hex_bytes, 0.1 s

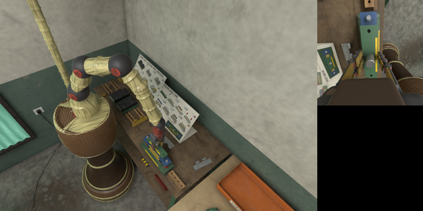R 20 1201 657, -1 100 2, -80 0 -60, 45. Base. Camera 2173, 2 76 65, 100 -3 0

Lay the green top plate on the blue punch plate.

7FA7FD81F800800800BA6800800800
